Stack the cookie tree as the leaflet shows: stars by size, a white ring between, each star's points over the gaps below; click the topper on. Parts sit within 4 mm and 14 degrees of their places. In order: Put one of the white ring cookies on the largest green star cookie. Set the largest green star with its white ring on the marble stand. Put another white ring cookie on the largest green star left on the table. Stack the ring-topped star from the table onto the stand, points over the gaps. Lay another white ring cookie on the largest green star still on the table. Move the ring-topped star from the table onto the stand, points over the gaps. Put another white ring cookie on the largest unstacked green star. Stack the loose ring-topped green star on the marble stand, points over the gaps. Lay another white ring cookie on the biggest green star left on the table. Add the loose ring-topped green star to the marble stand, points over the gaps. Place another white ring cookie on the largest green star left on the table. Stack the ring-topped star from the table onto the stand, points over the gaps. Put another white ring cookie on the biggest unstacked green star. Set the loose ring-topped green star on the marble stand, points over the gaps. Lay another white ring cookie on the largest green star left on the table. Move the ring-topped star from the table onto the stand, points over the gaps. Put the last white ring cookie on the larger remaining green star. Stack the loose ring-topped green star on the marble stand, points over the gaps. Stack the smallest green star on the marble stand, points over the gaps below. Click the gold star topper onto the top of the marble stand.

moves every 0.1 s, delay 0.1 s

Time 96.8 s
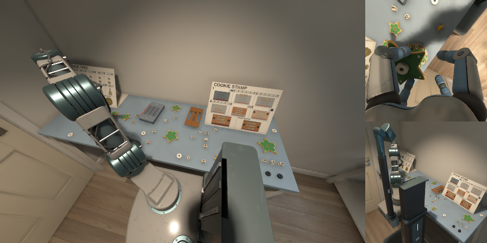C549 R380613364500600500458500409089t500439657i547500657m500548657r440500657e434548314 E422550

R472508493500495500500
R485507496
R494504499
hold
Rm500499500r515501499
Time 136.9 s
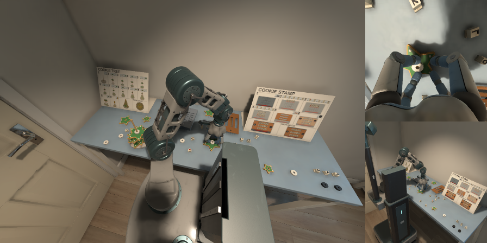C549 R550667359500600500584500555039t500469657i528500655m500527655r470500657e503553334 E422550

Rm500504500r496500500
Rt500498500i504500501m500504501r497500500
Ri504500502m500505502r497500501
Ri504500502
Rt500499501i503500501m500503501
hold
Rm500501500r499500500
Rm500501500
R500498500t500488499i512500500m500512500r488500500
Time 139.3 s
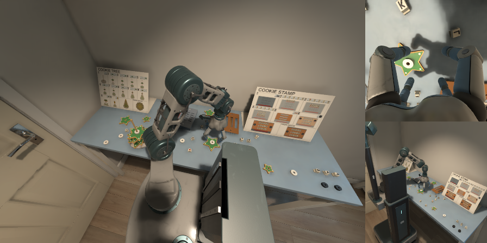C549 R551662366500600500583500555104t500439658i561500657m500561657r439500658e502553336 E422550

hold
R500508500
R500515500
R500515500
R500511500t500504500i496500500m500496500r503500500
R500507499501500500500t500503500i494500500m500495500r505500500
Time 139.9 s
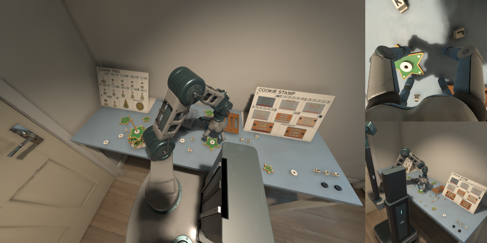C549 R551668366500600499583500555104t500439658i561500657m500561657r439500658e505555338 E422550

R500505500502500500500t500503500i497500500m500496500r503500500
R500503499t500503500i495500500m500495500r505500500
Rt500501500i501500500m500499500r501500500
Rt500506500i494500500m500494500r506500500
Rt500512500i488500500m500488500r512500500
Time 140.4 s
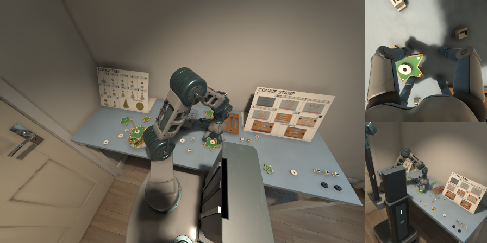C549 R551669366500600501583500555095t500442658i556500657m500556657r442500657e506555338 E422550

hold
Rt500512500i488500500m500488500r512500500
Rt500501499i499500499m500499499r504500499
Rt500504499i497500499m500497499r509500499
Rt500505498i497500498m500497498r511500498
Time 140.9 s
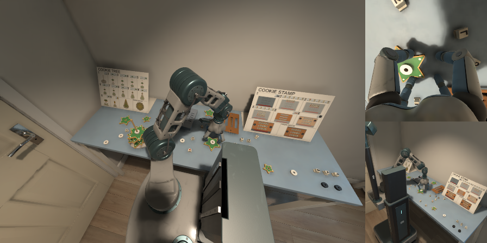C549 R551669365500600500583500555077t500448658i545500657m500544657r446500658e506555338 E422550

Rt500508499i493500499m500493499r513500498
hold
hold
hold
R499500501500500500500
R499496501
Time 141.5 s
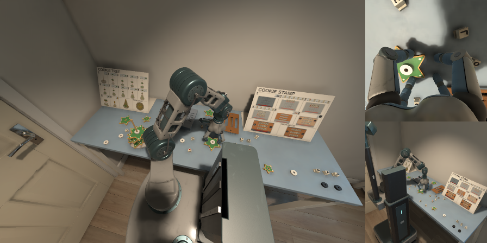C549 R551669365500600500583500555069t500449657i538500656m500537656r447500657e505555338 E422550

R498487501500499500500
R496476500500497500500
R489465500500494500500
R481457500500492500500
R474454500500490500500
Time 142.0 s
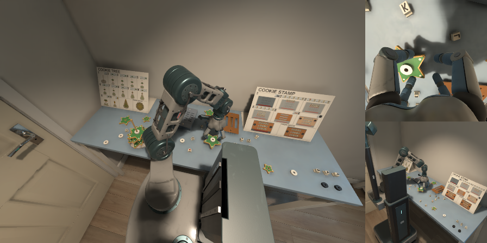C549 R548657366500600500580500560069t500449657i538500656m500537656r447500657e495550333 E422550

R471454500499489500500
R470454501499488501500
R468455501500488501500r513501499
R466457501500487501500r513501498
R464459501499487500500r513501498
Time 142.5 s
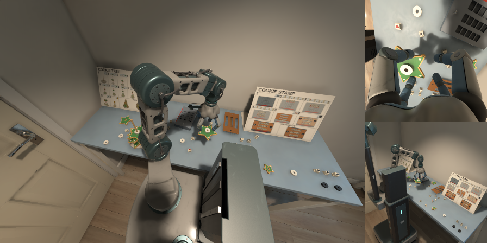C549 R532632366500600501565499576069t500449657i538500656m500537656r447500658e474546322 E422550

R461462501499486500500r512502498
R458464501499486501500r512502498
R455468500500486501500r512502498
R452474501500486501500r512502498
R449481501499486501500r512502498
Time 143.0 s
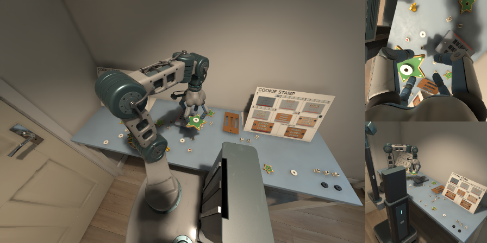C549 R509613366501600501543499590069t500449657i538500656m500537656r447500658e459546311 E422550

R447488501499486501500r512502498
R446493501500485501500r512502498
R445496501500486500500r512502498
R445498501500486500500r512502498
R445500500500486501500r512502498
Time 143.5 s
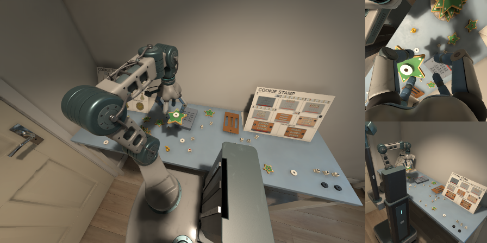C549 R480608366501600500518500598069t500449657i538500656m500537656r447500658e451547299 E422550

R446500500499487501500r512502498
R446500501500487500500r512502498
R445501502500487500500r512502498
R445501501500487500500r512502498
R446501501500488501500r512502498
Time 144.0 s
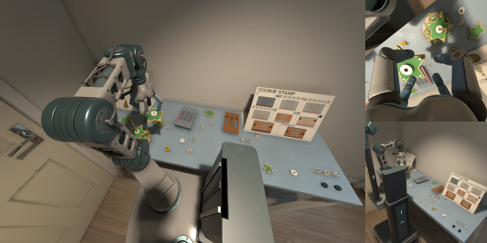C549 R450608366501600500493500600069t500449657i538500656m500537656r447500658e449547294 E422550

R447502501500488501500r512502498
R448506501500489501500r512502498
R452511501500491501500r512502498
R468516501501493501500r512502498
R484517501501496501500r512503498
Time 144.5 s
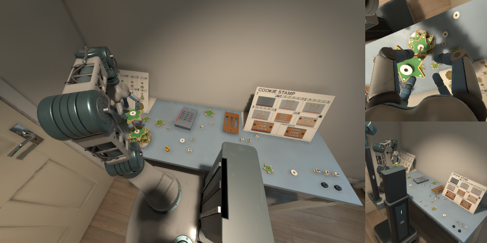C549 R423612366500600500474501596069t500449657i538500656m500537656r447500658e446546298 E422550

R495511501r512503498
R499504501r512503498
R500500500500500500500r512503498
R501500500r512503498
Rr512503498
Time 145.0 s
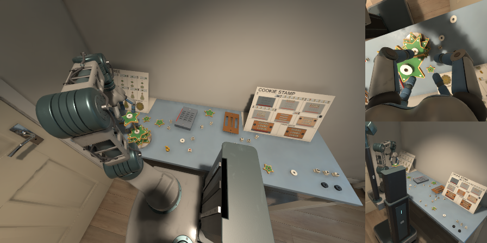C549 R420615366500600500472500596069t500449657i538500656m500537656r447500658e445546298 E422550

Rr512503498
R501502500r512503498
R501505500r512503498
R500506500r512503498
R500505500r512503498
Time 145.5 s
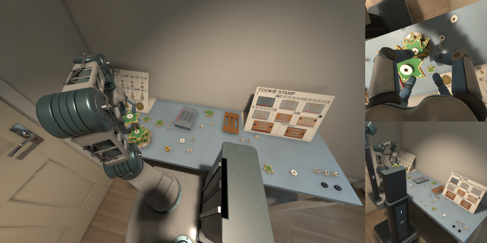C549 R420617366500600500472500596069t500449657i538500656m500537656r447500658e445546299 E422550

R500505500r512503498
R500505500r512503498
R500504500r512503498
R500504500t500506499r512503498
R500505500r512503498
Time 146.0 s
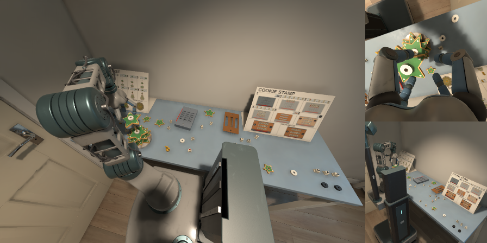C549 R420620366500600500472500596069t500449657i538500656m500537656r447500658e445546299 E422550

R500506500r512503498
R500510500r512503498
R500516500r512503498
R501525500r512503498
R501533500r512503498
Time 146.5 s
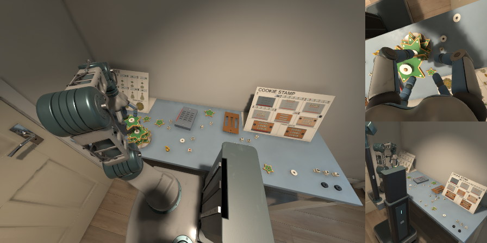C549 R420626366500600500472500596069t500449657i538500656m500537656r447500657e444546300 E422550

R500537500500500499500r512503498
R499537500499500498500r512503498
R499529500499500498500r512503498
R500519500499500498500t500505500r509502499
R500509500t500502500r503501500
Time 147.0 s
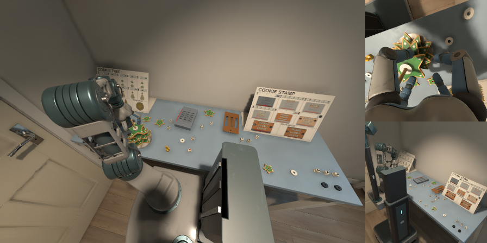C549 R420644366503600498472502596070t500449657i538500656m500537656r448500657e441546307 E422550

R500503500t500499500i501500500m500501500r499500500
Rt500497500i504500500m500504500r497500500
Rt500495500i506500500m500506500r495500500
Rt500489500i519500501m500519501r489500500
Rt500488499i518500501m500518501r488500499
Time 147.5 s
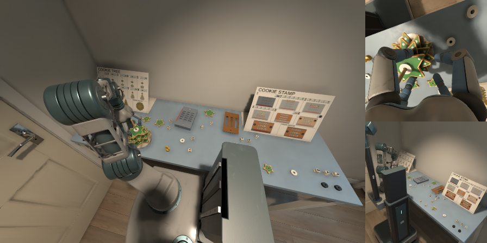C549 R420646366503600498472503596078t500444658i542500656m500541656r444500658e441546308 E422550

Rt500493499m500515501r492500499
Rt500501500i507500501r499500500
Rt500505500r505500500
hold
Ri501500500m500501500
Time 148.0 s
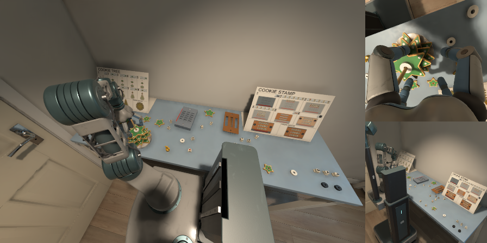C549 R420646366503600498472503596100t500439657i559500658m500558657r438500657e441546308 E422550

hold
hold
R494493503501500502500t500497500i504500500m500504500r497500500
R487487506502500503500
R475486507502502502500
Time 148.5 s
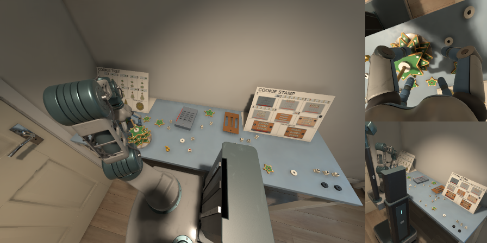C549 R418643368501600500472501596104t500438657i561500658m500561657r438500657e441546307 E422550

R462489505500504501500t500507500i493500500m500493500r507500500
R454494498500505500500t500513500i488500500m500488500r513500500
R452497489500506500500i488500500m500488500
R451501484500506501500t500512500i488500500m500488500r512500500
R452506484500506501500t500512500i488500500m500488500r512500500
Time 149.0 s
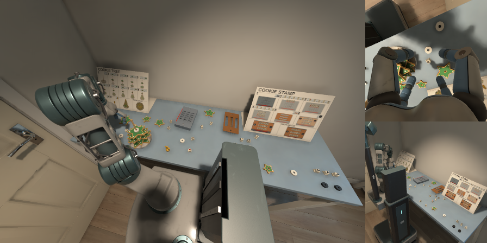C549 R394640365500600500481500598080t500451657i550500658m500550657r450500657e431548310 E422550

R456518486500507500500t500501500i498500500m500499500r501500500
R461529487501507501500t500504500i493500499m500493499r507500499
R467536489501506501500t500504500i495500500m500495500r504500500
R474538491500505501500t500504500m500495500
R483533495500503501500t500503500m500497500r504500500
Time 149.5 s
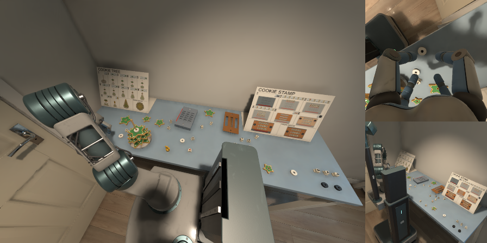C549 R374655358501600500494500600062t500459657i541500658m500541657r458500657e417555313 E422550

R492525498t500503499i495500499m500496499r504500499
R498513499t500499500i499500500m500500501r499500500
R500505500t500503499i494500498m500495499r504500499
R501501500500501500500t500500501i501500501m500501501r500500501
Rt500500501i501500500
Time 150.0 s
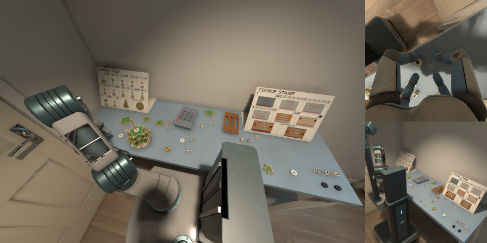C549 R371662357500600500495500600057t500462657i536500657m500537657r462500657e414557315 E422550

Ri503500501
R500501500m500501500
R501508501
R501515501
R501514501
R500510500t500501500i499500500m500499500r501500500
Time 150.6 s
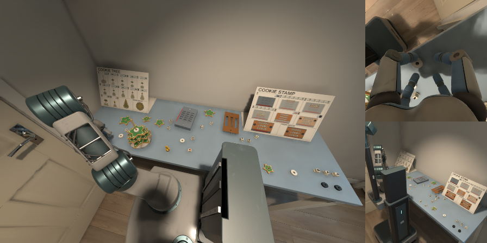C549 R372666357500600500495500600060t500460658i539500658m500539658r461500658e413559317 E422550

R500508500t500504499i494500499m500494499r506500499
R500507500t500504500i496500500m500496500r504500500
Rt500503499i495500499m500496499r504500499
Rt500506499i491500498m500492498r508500498
Rt500506498
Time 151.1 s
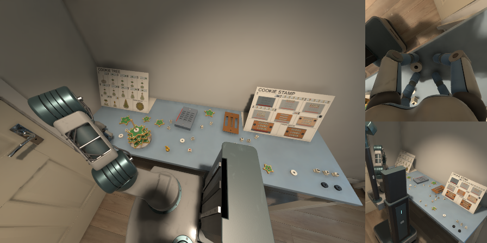C549 R371669357500600500495500600052t500464657i535500657m500535657r465500657e412559318 E422550

Ri493500498r507500498
Rt500505499i495500499m500496499r505500499
hold
hold
Rm500498500r504500499
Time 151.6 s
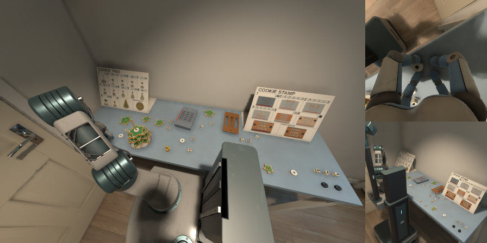C549 R372669357500600499495501600040t500468656i526500655m500527655r471500656e412559318 E422550

Ri499500500
Rm500499500r503500499
R500499501t500503500i501500501r502500500
R500494501501499500500m500501501
R500486501
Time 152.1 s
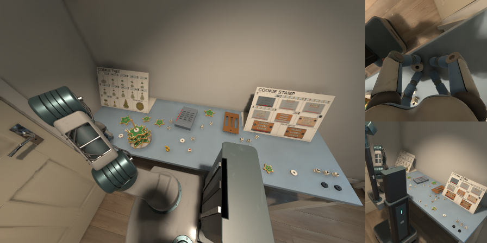C549 R372668357500600500495500600038t500469657i526500656m500526655r471500656e412559317 E422550

R502478505500495500500
R505472513500490500500t500503500r503500499
R509476523500486500500
R511486530500484500500
R512494534500483500500
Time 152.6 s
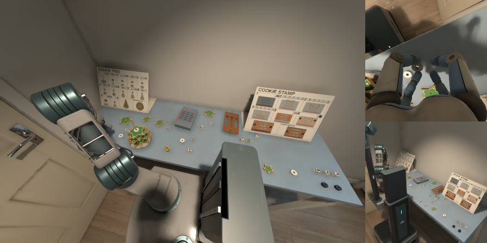C549 R375657367500600500475500597039t500470657i526500656m500527656r471500656e417556320 E422550

R512498535500483500500
R512499534500483500500
R512500534500483500500
R513501535500484500500
R513500536500484500500
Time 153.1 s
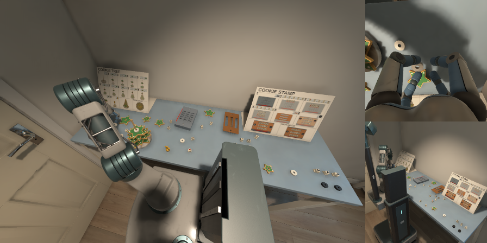C549 R382656386500600500446500584038t500470657i526500656m500527656r471500656e420560333 E422550

R513502536500483500500
R512506535501484500500
R510511527501488500500
R505516514500493500500
R501514504500497500500
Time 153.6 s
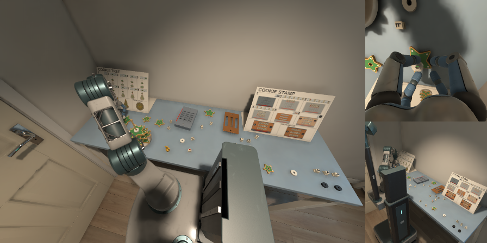C549 R387660400500600500427500569038t500470657i526500656m500527656r471500656e422566344 E422550

R500507501
hold
hold
R500500499500499500500
hold
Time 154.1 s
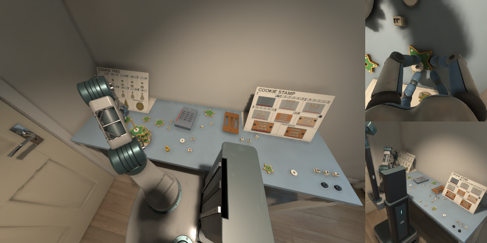C549 R387663401500600500426500567038t500470657i526500656m500527656r471500656e422567346 E422550

hold
R500504500
R500508499
R500509499
R501507499
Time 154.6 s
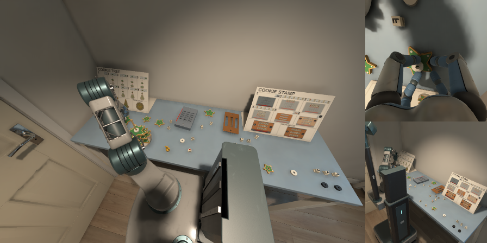C549 R387666401500600500426500567038t500470657i526500656m500527656r471500656e421568346 E422550

R501504500
R500501500t500502499
Rt500500499i502500500m500502500r501500500
Rt500496500i507500501m500506501r496500501
Rt500494500i510500501m500509501r493500501
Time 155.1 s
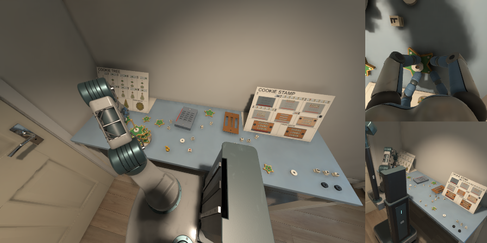C549 R387667401500600500426500567041t500468657i528500656m500529656r470500657e421568346 E422550

Rt500494501r492500501
Rt500497500i505500501m500505501r495500500
hold
hold
hold
R500494500t500488500i512500500m500513500r488500500
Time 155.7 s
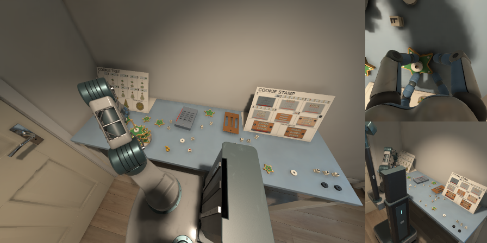C549 R387667401500600500426500567054t500464657i537500657m500536657r463500657e421568346 E422550

R499486500t500479500i521500500m500521500r479500500
R497478499500499500500i519500500
R494475499500498500500r488500500
R488486499500497500500
R484502498500497500500
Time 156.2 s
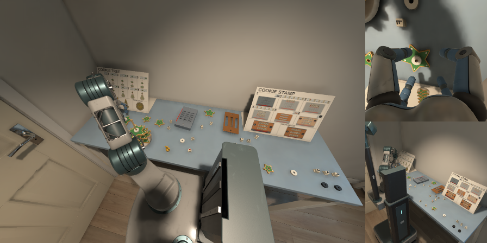C549 R385657401500600500424500565094t500443657i556500658m500556658r444500657e422566344 E422550

R488512498
R495514499
R500510500
hold
hold
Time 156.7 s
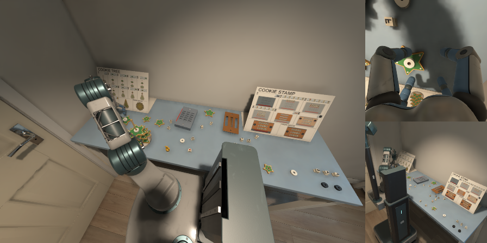C549 R381662400500600500423500564095t500443657i557500658m500557657r443500657e419569345 E422550

hold
R500508500
R500515500
R500515500
R500511500t500504500i497500500m500497500r503500500
R501508499i495500500m500495500r505500500
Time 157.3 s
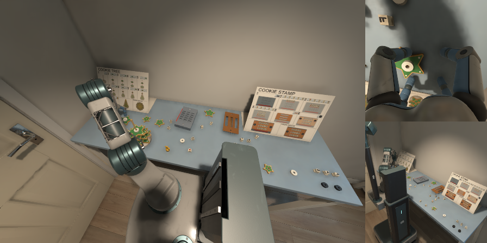C549 R381667400500600500423500564095t500443657i557500658m500557657r443500657e418571347 E422550

R501506500500500501500i497500500m500497500r503500500
Rt500503500i495500500m500495500r505500500
Rt500506500i490500499m500490499r510500499
hold
Rt500507500i491500499m500492499r510500499
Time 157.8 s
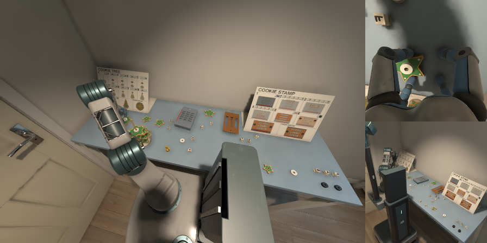C549 R382669400499600500423499564081t500448657i549500657m500549657r450500657e418571347 E422550

Rt500508499i493500499m500493499r508500499
Rt500508499i494500499r508500499
Rt500508499m500495499r508500499
Rt500508499i497500500r509500499
Ri498500500
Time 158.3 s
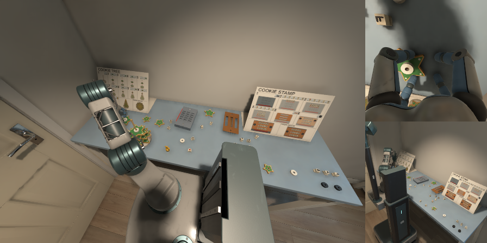C549 R382669400500600500423500564069t500451657i540500656m500539656r453500657e418571347 E422550

R499501500
R499500500
R499496500500500500500
R500488500
R501479499
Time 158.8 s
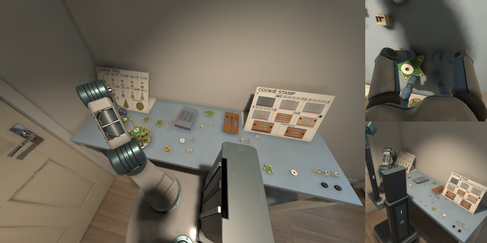C549 R382667400500600500423500564068t500452657i538500656m500539656r452500657e419570346 E422550

R504467496
R506457493
R508451490
R510450489
R512450488
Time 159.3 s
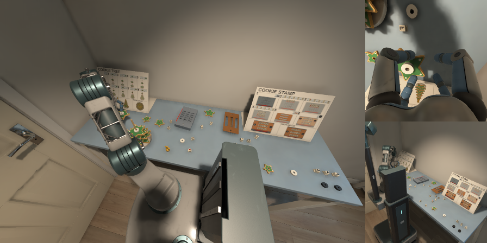C549 R385644396499600501423499564067t500452657i538500656m500539656r452500658e425560338 E422550

R513451487
R514452485
R515453483
R518455481
R521459478499501499500t500506499r510501498
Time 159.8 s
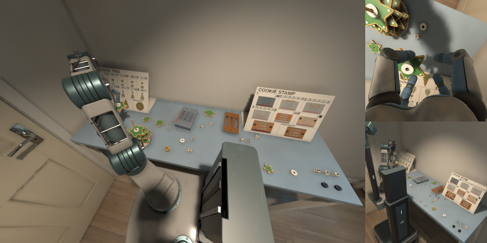C549 R393618387499600501423499564067t500452657i538500656m500539656r452500658e433551326 E422550

R527470471r510501498
R532483466r510502498
R535492462r510502498
R535498462r510502498
R534503463r510502498
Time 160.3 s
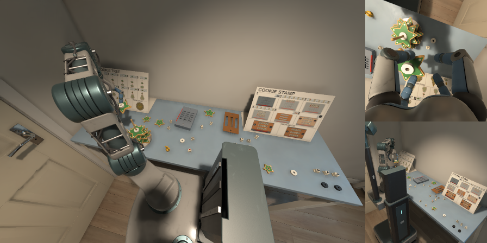C549 R408609371499600501424499564067t500452657i538500656m500539656r452500657e443546311 E422550

R531508467r510502498
R520514478r510502498
R509517490r510502498
R502512498r510502498
R501504500r510502498
